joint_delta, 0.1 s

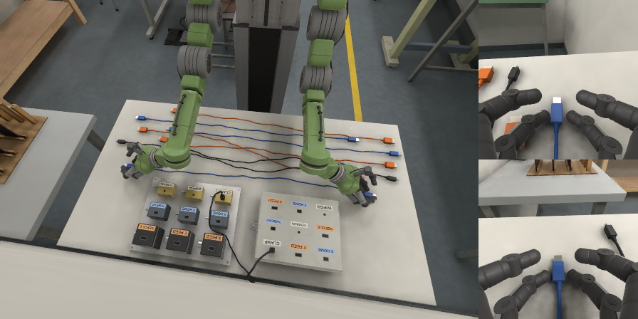R joints 2 7 52 19 89 100 -21, 556 -431 849, -1 -87 -50, -100 1 0, 35, tips 18 -26 131, 18 26 131, -18 18 147, -18 -18 146. L joints 0 10 18 66 89 102 -39, 556 415 852, 11 86 -50, 99 -13 0, 36, tips 18 26 130, 18 -26 131, -18 -18 146, -18 18 147. Torso joints 709. Base. Camera 864 39 1580, -46 -9 -89, -14 99 -3

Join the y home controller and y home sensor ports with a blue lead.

R501500500500501498500501t500500500i500501500m500500499r500499500 L500503497496502497504501t500500500i500499500m500500500r500500500 B500500500
